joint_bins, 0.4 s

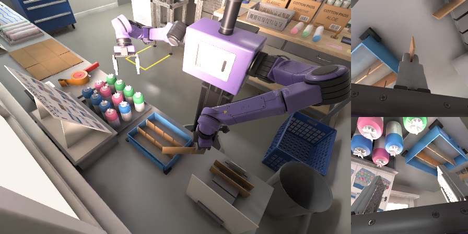R joints 148 117 56 137 -48 -109 19, 374 -334 277, 37 37 -85, -71 70 0, 94. L joints 127 35 40 117 -58 -61 29, 448 157 132, 6 -3 -100, 78 62 3, 2. Torso joints 775. Base. Camera 829 268 808, -53 -35 -77, -59 81 5

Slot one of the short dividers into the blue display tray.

128 128 127 128 127 128 128 255 127 65 144 117 138 148 223 0 129 128 128 128
